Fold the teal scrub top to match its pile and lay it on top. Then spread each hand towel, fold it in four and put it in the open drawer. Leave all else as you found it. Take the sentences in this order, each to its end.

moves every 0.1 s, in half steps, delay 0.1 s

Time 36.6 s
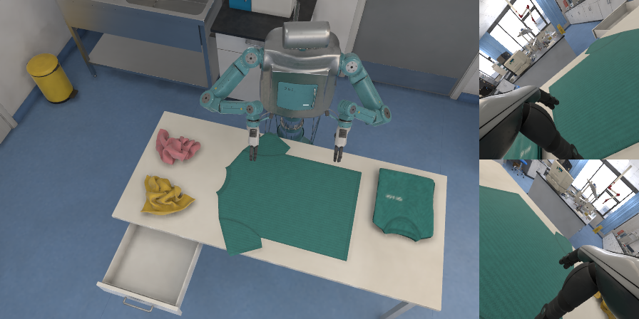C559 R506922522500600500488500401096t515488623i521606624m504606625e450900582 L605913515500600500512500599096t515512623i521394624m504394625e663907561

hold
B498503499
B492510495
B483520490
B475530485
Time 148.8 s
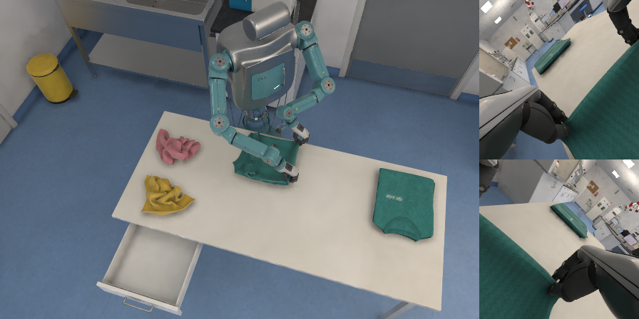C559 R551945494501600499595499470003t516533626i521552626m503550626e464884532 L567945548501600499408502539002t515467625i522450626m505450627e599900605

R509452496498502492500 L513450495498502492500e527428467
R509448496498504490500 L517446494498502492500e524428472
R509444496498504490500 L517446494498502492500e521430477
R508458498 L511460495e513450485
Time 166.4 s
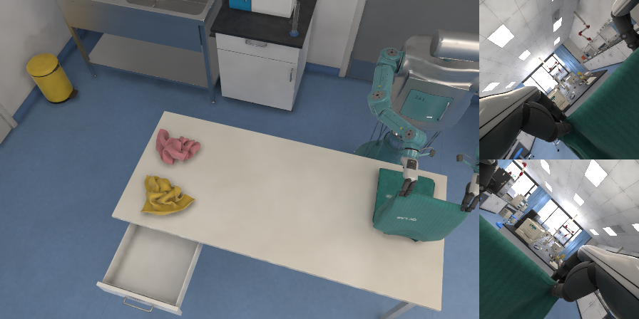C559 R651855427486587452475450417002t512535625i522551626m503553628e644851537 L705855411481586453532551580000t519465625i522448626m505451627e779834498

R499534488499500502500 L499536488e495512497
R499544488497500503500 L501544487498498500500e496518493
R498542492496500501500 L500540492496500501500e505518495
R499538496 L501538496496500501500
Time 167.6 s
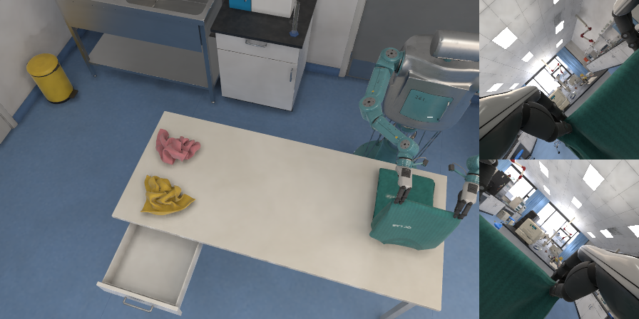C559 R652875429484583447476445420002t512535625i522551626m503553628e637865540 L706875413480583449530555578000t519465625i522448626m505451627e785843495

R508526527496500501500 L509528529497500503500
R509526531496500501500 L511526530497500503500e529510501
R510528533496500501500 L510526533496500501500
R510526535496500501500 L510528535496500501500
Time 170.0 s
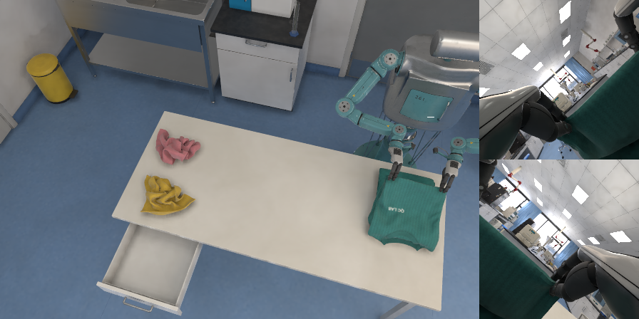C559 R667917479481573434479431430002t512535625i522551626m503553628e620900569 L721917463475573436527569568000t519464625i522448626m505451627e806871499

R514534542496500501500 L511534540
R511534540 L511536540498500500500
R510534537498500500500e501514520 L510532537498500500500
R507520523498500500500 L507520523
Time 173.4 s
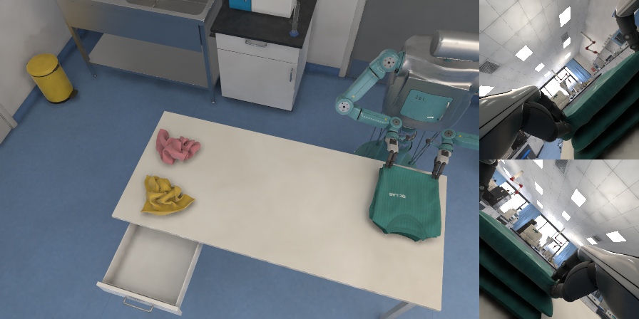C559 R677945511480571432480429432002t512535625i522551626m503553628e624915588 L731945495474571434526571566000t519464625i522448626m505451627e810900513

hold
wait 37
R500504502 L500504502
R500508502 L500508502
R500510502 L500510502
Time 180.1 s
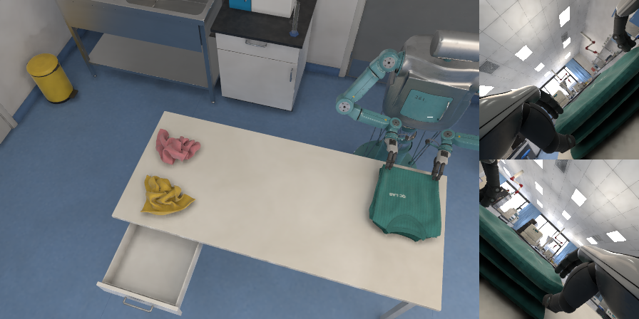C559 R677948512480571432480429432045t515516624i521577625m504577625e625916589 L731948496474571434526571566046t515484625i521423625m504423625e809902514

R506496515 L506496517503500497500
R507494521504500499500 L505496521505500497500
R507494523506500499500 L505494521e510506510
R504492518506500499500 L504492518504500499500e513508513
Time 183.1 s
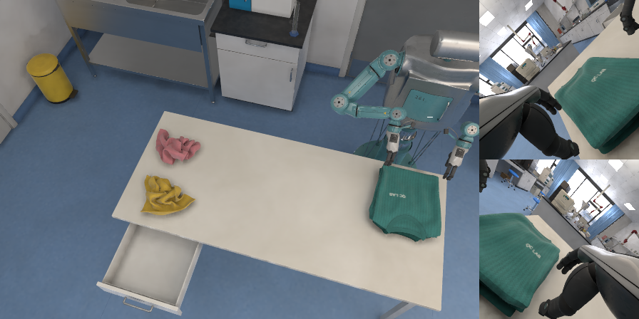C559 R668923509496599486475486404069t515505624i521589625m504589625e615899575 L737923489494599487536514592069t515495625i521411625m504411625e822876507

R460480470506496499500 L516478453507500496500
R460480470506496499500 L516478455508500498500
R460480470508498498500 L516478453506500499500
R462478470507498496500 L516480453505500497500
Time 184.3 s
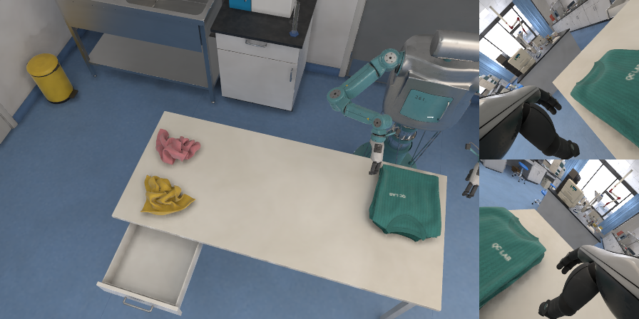C559 R645911492500600500480500402069t515505624i521589625m504589625e609887572 L746911463500600500537500593069t515495625i521411625m504411625e826865507

hold
hold
hold
R492522467t500504500i500497500m500497500 L486520466500498500500t500498500i500502500m500503500
R485544434500502500500t500509500i500491500m500492500e523506468 L474540432500496500500t500492500i500505500m500508500
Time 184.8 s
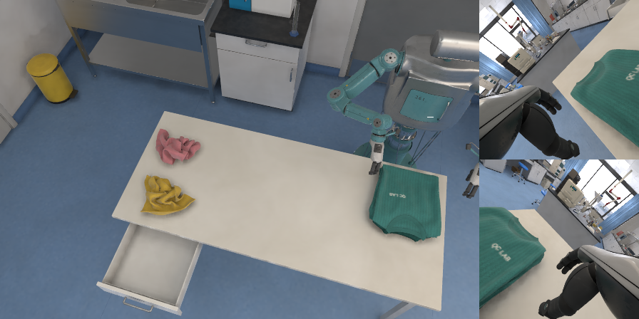C559 R645912492500600499480499402069t515505624i521589625m504589625e610888571 L746912462500600500537500593069t515495625i521411625m504411625e824866507

R484556420500504500500t500502500i500497500m500495500 L469550417t500491500m500505500
R484554424500504500500t500510500i500494500m500497500 L472548422500496500500t500496500i500505500m500505500
R486550431t500501500i500498500m500498500 L474544432498496500500t500497500i500505500m500504500
R487550435498504500500t500504500i500495500m500495500 L475544436498496500500t500501500i500501500m500501500e446514480
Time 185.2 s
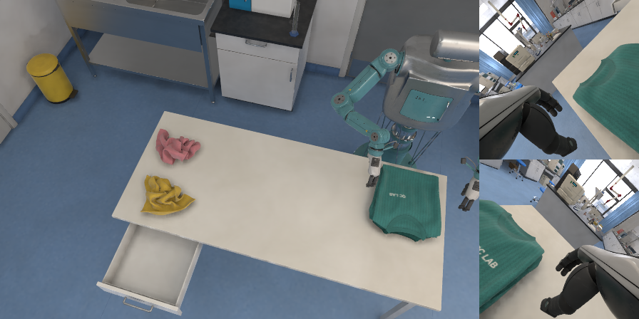C559 R642922478500600501478501402058t515511625i521583625m504583625e615889565 L740920448500600501534499594056t515488625i521416625m504417625e815870502

R488550441t500503500i500496500 L476546440t500492499i500504499m500502499
R490550447498504500500t499500500i500499500m500499500 L479544443498496500500t500499500i500502500m500502500
R491548453498504500500t500513498i500491499m500496499 L481544453498496500500t500496500i500504500m500503500
R493546459t500501500i500498500m500498500 L482542459498496500500t500502500i500500501m500501500
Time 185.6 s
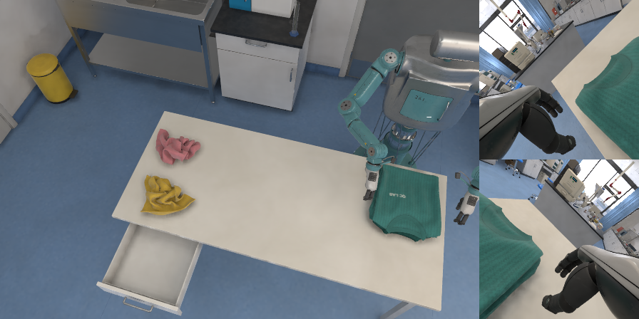C559 R640933464501600501475501403049t515515625i521578625m504579625e625891556 L735931434500600501532499595049t515484624i521421625m504420625e802874498

R494546466499504502500t501507499i500495500m500497500 L484544467498496500500
R496546472t500496501i500503501m500500501 L488544474498496500500
R498546482498504500500 L490540484
R499546488i500503500 L491540490498498500500
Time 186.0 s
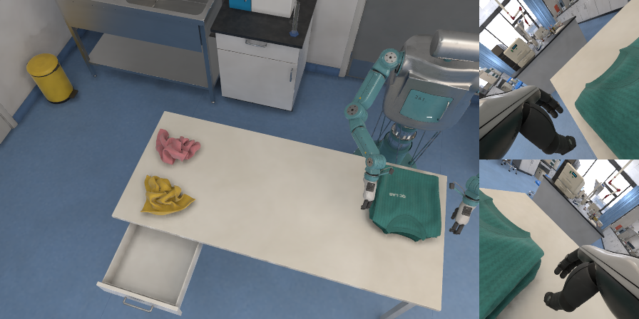C559 R639942458500600501473501404040t515521624i521574625m504576625e630892553 L732939428500600501529499596050t515486624i521421626m504421625e795878498

R501548494t500498500 L495542495
R501548498 L496546499500498500500
R502544500 L496540501
R506534499 L496530501
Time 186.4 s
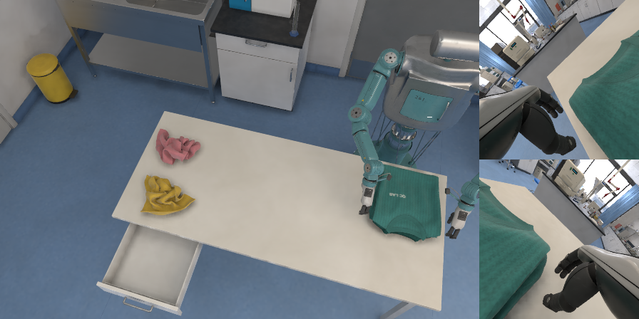C559 R639953456500600500472500404045t515517625i521577625m504577626e636895551 L731949427500600500528500596050t515486624i521421626m504421625e789883499

R510518498 L495516503
R514504497 L491506504
R518496496 L486500503
R521494493 L484498504
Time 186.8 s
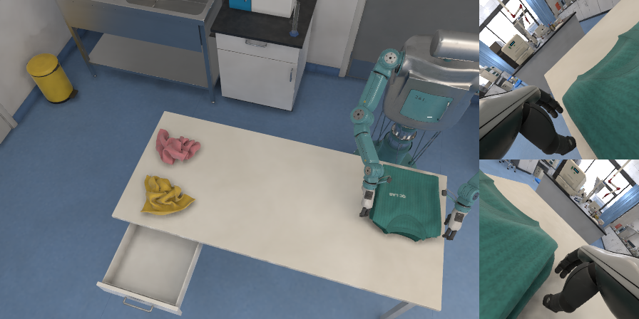C559 R641956456500600500472500404045t515517625i521577625m504577626e638896550 L729952427500600500528500596050t515486624i521421626m504421625e787884499

R523494493 L482498504
R521492493 L483498506e489494496
R521488493 L483498506
R519486494 L482498504
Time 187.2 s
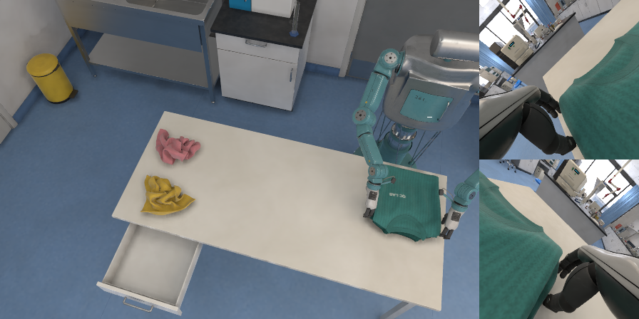C559 R645955454500600500472500404045t515517625i521577625m504577626e640896549 L726952428500600500528500596050t515486624i521421626m504421625e785884499

R518484496 L482498504
R518482496 L485496506
R514484497e501488494 L487496505
R509488496e499488494 L490498502
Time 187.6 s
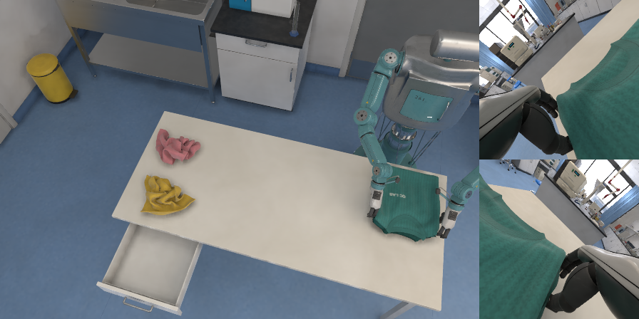C559 R649951453500600500472500404045t515517625i521577625m504577626e641894548 L722951429500600500528500596050t515486624i521421626m504421625e783884499

R503494497
R500498500
R492498502 L508500498
R479498505 L518498496
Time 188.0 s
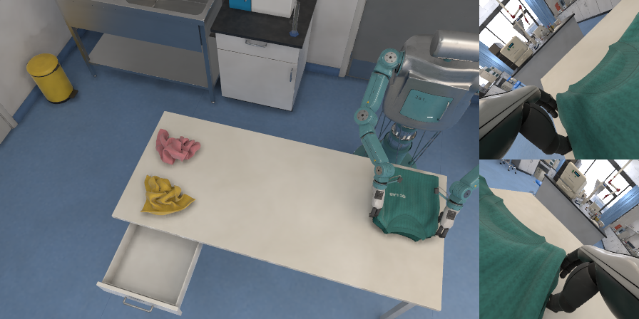C559 R650950453500600500472500404045t515517625i521577625m504577626e640893548 L722951429500600500528500596050t515486624i521421626m504421625e783884498

R467500508 L529498491
R458498512 L536498488
R462498513 L537496490
R470496513 L535494492
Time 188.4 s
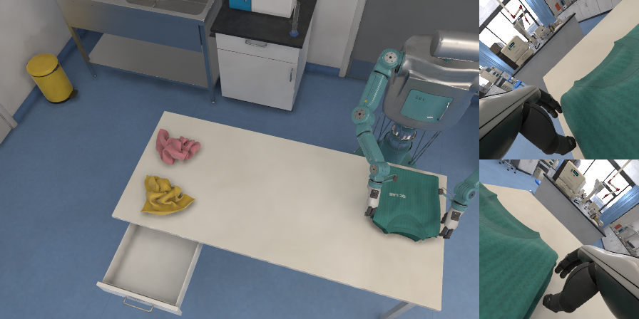C559 R642950455500600500472500404045t515517625i521577625m504577626e636894550 L728950427500600500528500596050t515486624i521421626m504421625e788883499

R484494512 L526492498500502500500
R493488512500498500500 L521490501
R497482515 L518482508500504500500
R499476521500498500500 L518474514
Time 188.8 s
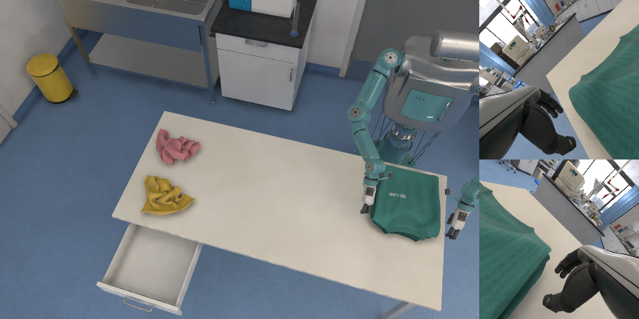C559 R639948457500600500473500404045t515517625i521577625m504577626e632894553 L733948427500600500529500596050t515486624i521421626m504421625e794882499

R502470524500496500500 L517466521500504500500
R500464529 L518462525e541476501
R501456533502496500500 L517456529500504500500
R504450536502496500500 L516450535
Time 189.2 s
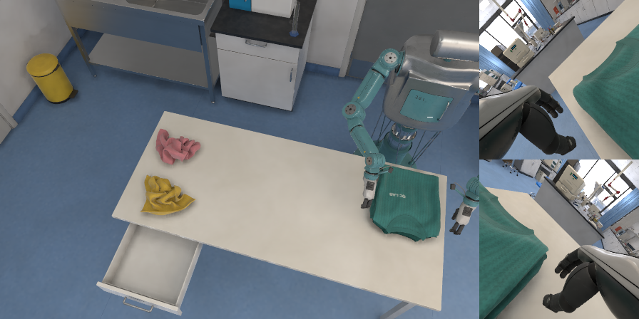C559 R640942462500600499475499403045t515517625i521577625m504577626e627894557 L736942431500600500531500595050t515486624i521421626m504421625e800879499

R505446540 L516446542502504500500
R504442542500496500500 L516440543
R504436544 L515434548502504500500
R507432548502496500500e466474520 L512430553
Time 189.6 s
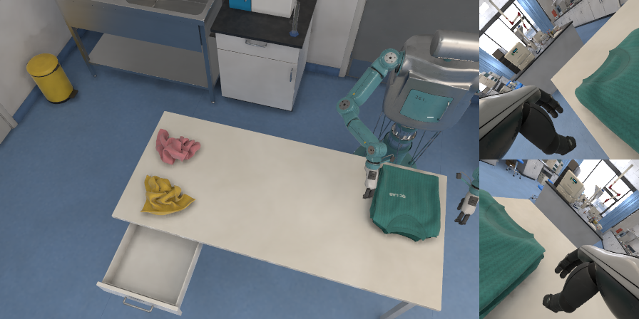C559 R640929471499600499478499402045t515517625i521577625m504577626e618892564 L740929440500600500534500594050t515486624i521421626m504421625e813873501

R507426550502496500500 L511428557500504500500
R507430548 L511430557
R505454532 L507454537502502500500
hold
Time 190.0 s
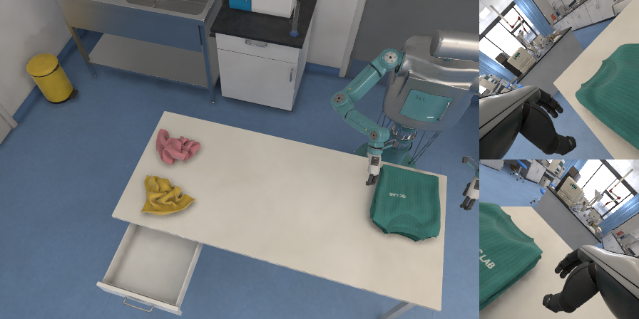C559 R642916480499600499480499402045t515517625i521577625m504577626e613887567 L742916451500600499536501593050t515486624i521421626m504421625e819868504

hold
L500500498
hold
hold
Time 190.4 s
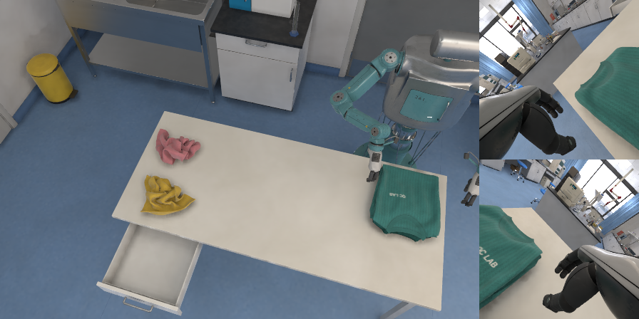C559 R642914482500600500480500402045t515517625i521577625m504577626e612887567 L743914452500600500536500593050t515486624i521421626m504421625e820867504

hold
B500498500
B500495500
B500490500
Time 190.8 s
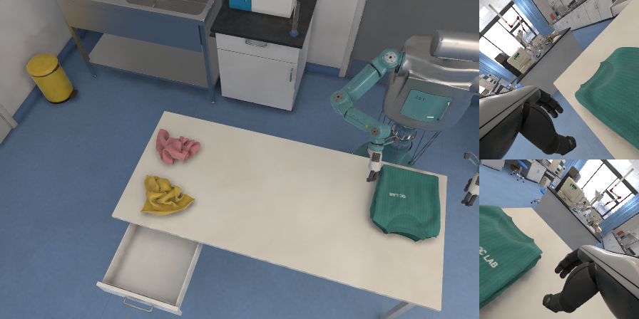C559 R642914482500600500480500402045t515517625i521577625m504577626e612887567 L742914452500600500536500593050t515486624i521421626m504421625e819867504

B501486500
B501482500
B501478500
B500473501
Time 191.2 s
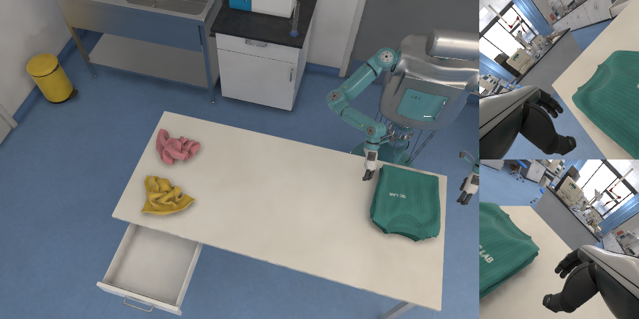C559 R635914484500600500480500402045t515517625i521577625m504577626e604887569 L736914454500600500536500593050t515486624i521421626m504421625e811867506

B501470501
B501466500
B501463500
B501459501
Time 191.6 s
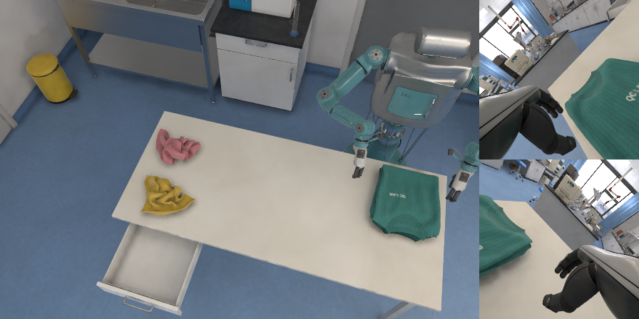C559 R624914487500600500480500402045t515517625i521577625m504577626e594887572 L725914458500600500536500593050t515486624i521421626m504421625e801867510

B501456501
B501452501
B501449501
B502446501
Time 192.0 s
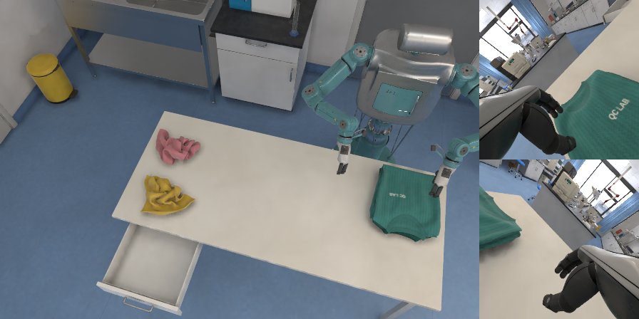C559 R606914493500600500480500402045t515517625i521577625m504577626e576887578 L707914464500600500536500593050t515486624i521421626m504421625e783867515

B502444501
B502441501
B502439501
B502436501
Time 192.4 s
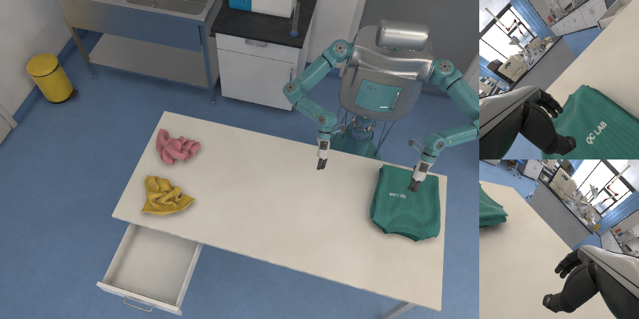C559 R579914500500600500480500402045t515517625i521577625m504577626e546887586 L680914471500600500536500593050t515486624i521421626m504421625e753867525

B501434501
B501432501
B502431501
B502429501
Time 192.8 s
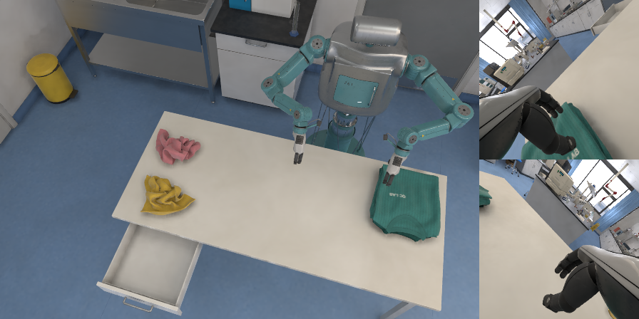C559 R552914509500600500481500402045t515517625i521577625m504577626e517887594 L653914480500600500535500594050t515486624i521421626m504421625e725867534

B502428501
B502427501
B502426501
B502425502
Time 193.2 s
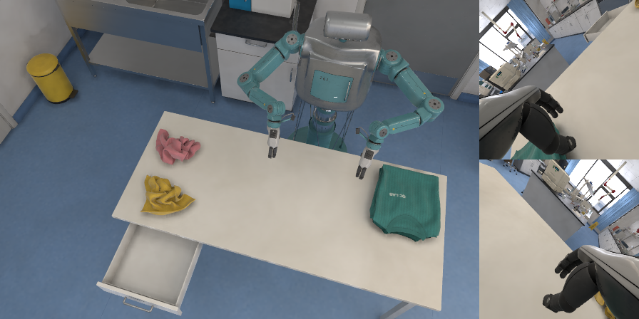C559 R525914516500600500481500402045t515517625i521577625m504577626e494887601 L626914488500600500535500594050t515486624i521421626m504421625e702867541

B503425502
B502425501
R500500500 B502425501
B502426501
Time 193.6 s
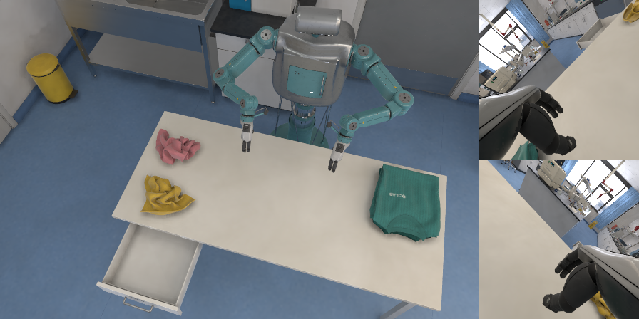C559 R490914526500600500481500402045t515517625i521577625m504577626e455887612 L591914498500600500535500594050t515486624i521421626m504421625e663867552

B502426501
B502427501
B502428501
B502429501
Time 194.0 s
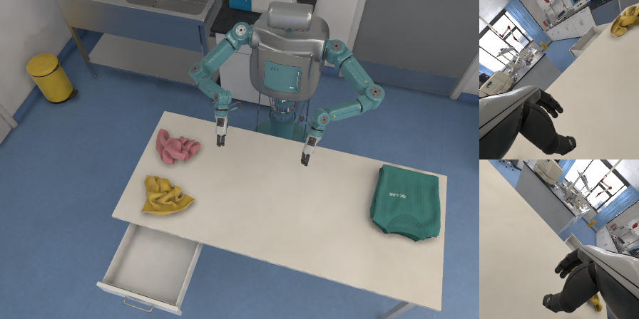C559 R459914535500600500482500402045t515517625i521577625m504577626e424887620 L560914507500600500534500594050t515486624i521421626m504421625e632867562

R500500500500498500500 B502430502
R500500500 B502432502
B502434501
B502436501
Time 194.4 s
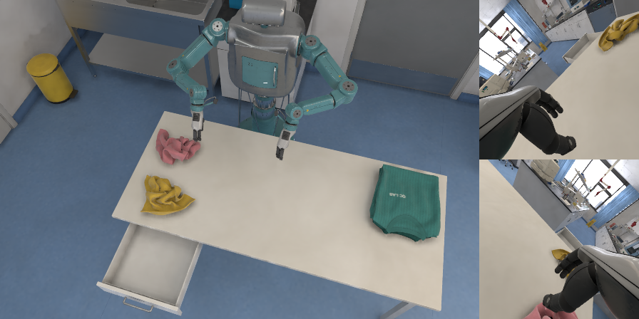C559 R434914541500600500483500401045t515517625i521577625m504577626e402887626 L535914515500600500534500594050t515486624i521421626m504421625e611867568

B502439501
B501441501
B501444501
B502447501
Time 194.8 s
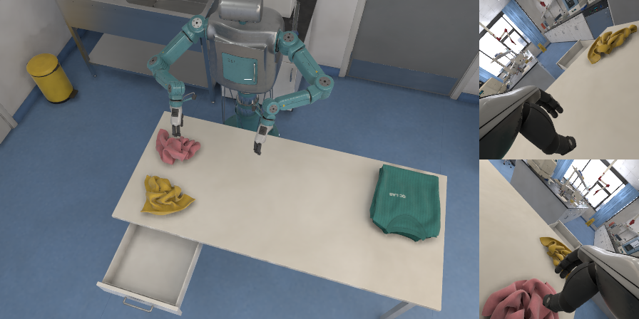C559 R408914548500600500483500401045t515517625i521577625m504577626e376887633 L509914522500600500534500594050t515486624i521421626m504421625e585867576

B502449501
B501452500
B501456500
B501460501
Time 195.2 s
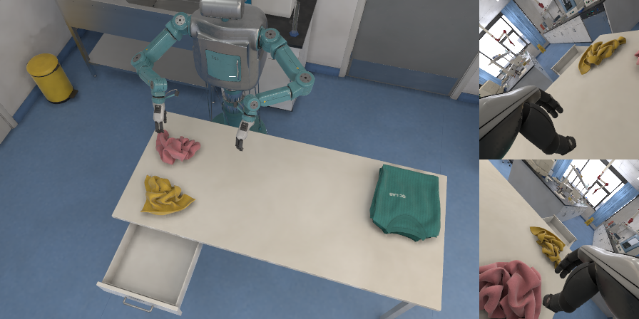C559 R384914555500600500483500401045t515517625i521577625m504577626e349887640 L485914528500600500533500594050t515486624i521421626m504421625e558867583

B501463501
B501466501
B501470500
B501474500
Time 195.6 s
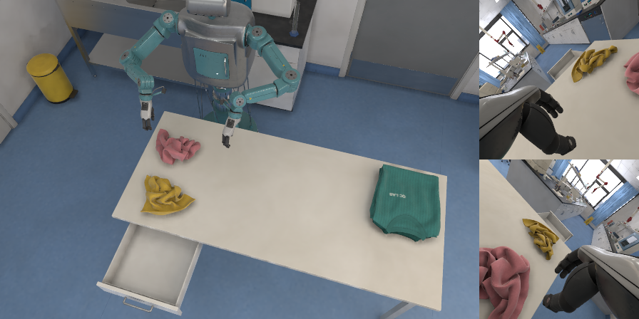C559 R370914558500600500484500401045t515517625i521577625m504577626e338887643 L472914532500600500533500594050t515486624i521421626m504421625e547867586

B500478500
B500482501
B500486501
B501490500
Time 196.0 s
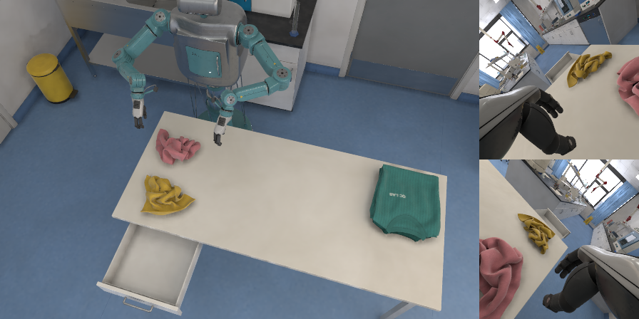C559 R360914561500600500484500401045t515517625i521577625m504577626e327887646 L462914535500600500533500594050t515486624i521421626m504421625e536867590

B501494500
hold
hold
R510516526489490498500
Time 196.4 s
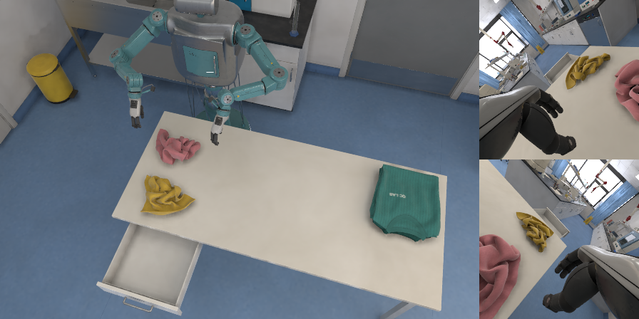C559 R358914562500600500484500401045t515517625i521577625m504577626e325887646 L460914535500600500533500594050t515486624i521421626m504421625e535867590

R516534554479480499500
R520542567475476498500
R521542563474476496500
R521542557474476496500
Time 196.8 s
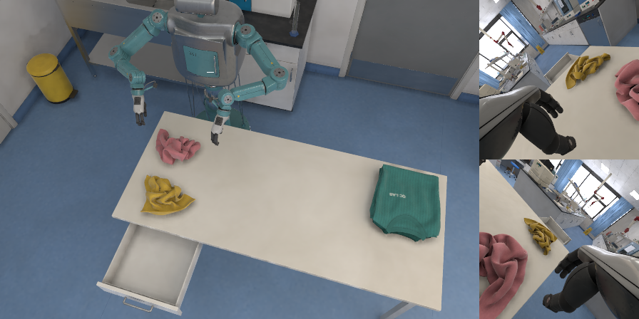C559 R362920571502599486497486401045t515517625i521577625m504577626e319892663 L460914536500600500533500594050t515486624i521421626m504421625e535867590

R518542551474476496500
R515542548474476496500
R514542542475476498500
R514540534477476497500
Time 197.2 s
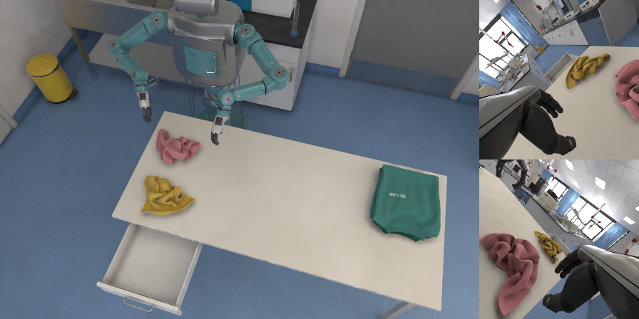C559 R365928580508595470512469406045t515517625i521577625m504577626e316894677 L460914536500600500533500594050t515486624i521421626m504421625e535867590

R515540527476476495500
R511542520474476496500
R509542512475476498500
R508540506481480496500
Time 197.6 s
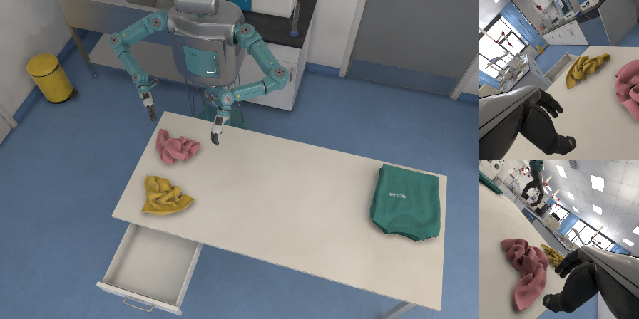C559 R368936586516588455526453416045t515517625i521577625m504577626e315896688 L460914536500600500533500594050t515486624i521421626m504421625e535867590

R507540503487484495500
R506540499488488494500
R505540497490488494500
R505538497490488494500
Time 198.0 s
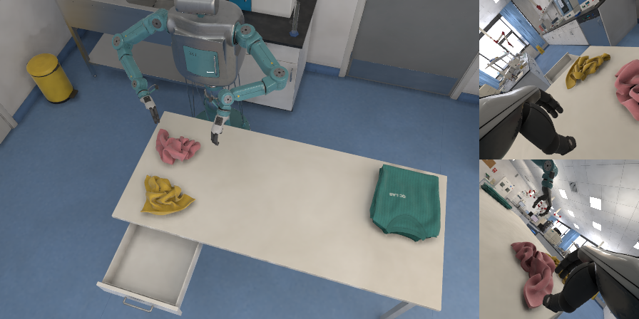C559 R370946586526581447535441427045t515517625i521577625m504577626e318900690 L460914536500600500533500594050t515486624i521421626m504421625e535867590

R505538495488488494500
R504540491488490494500
R504536489491490496500
R503522493495492497500
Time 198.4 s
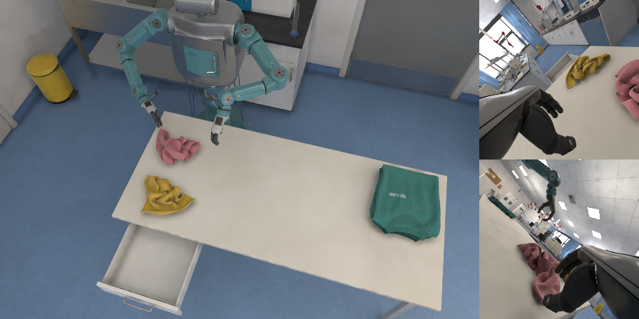C559 R372954585533575444538434435045t515517625i521577625m504577626e322905687 L460914536500600500533500594050t515486624i521421626m504421625e535867590

hold
hold
hold
hold
hold
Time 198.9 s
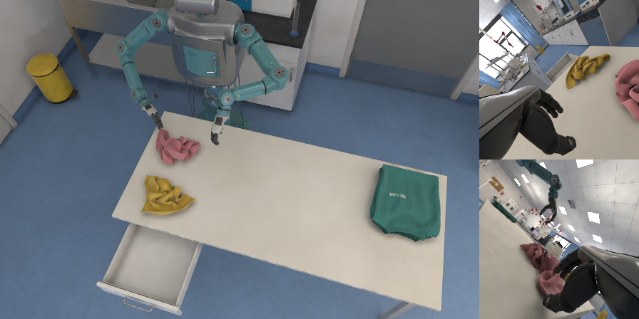C559 R372955584536574443539433437045t515517625i521577625m504577626e322905686 L460914536500600500533500594050t515486624i521421626m504421625e535867590

R504504493498500499500
R507508486493500496500
R510508483
R510504483
R510500483
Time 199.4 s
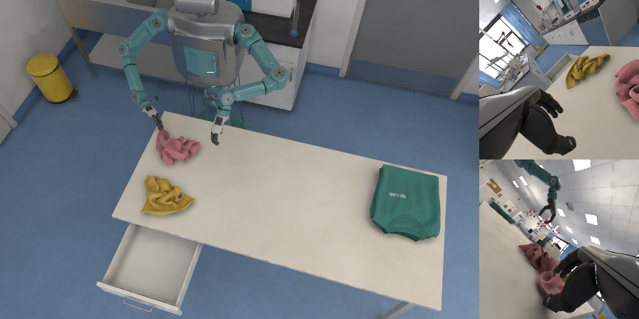C559 R373956582537572441538430439045t515517624i521577625m504577626e324908684 L460914536500600500533500594050t515486624i521421626m504421625e535867590

R510500483
R510500483
R510500483t500499500
R510500483
